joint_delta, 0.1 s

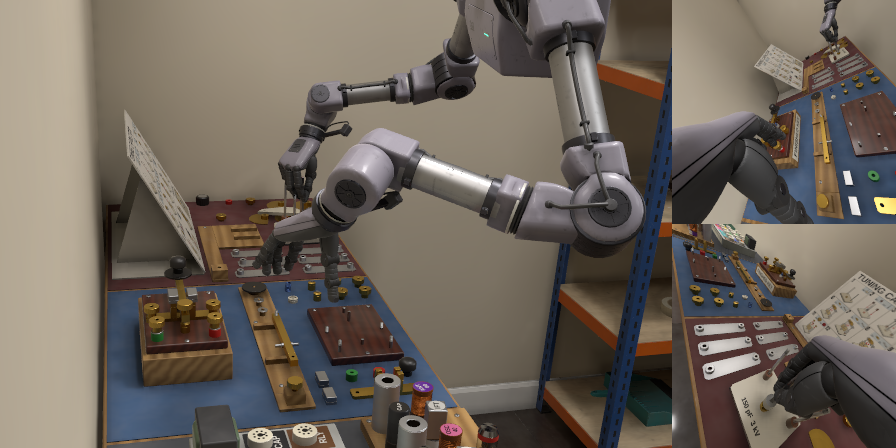R joints -9 45 90 77 -64 -56, 365 -448 100, -11 3 -99, 67 74 -5, 0, tips 16 44 123, 21 53 125, 5 46 123, -12 42 56, -28 40 51. L joints -17 37 127 56 -68 -30, 369 289 210, 3 -4 -100, -64 77 -5, 96, tips 15 12 123, 26 -105 124, 5 -106 125, -16 -106 122, -40 -102 103. Torso joints 586. Base. Camera 399 1439 721, -6 -94 -34, -100 4 5

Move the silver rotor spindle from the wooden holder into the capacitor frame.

R506490486494498489500t500510496i499493497m500497498r500499501l500500500 B500500500
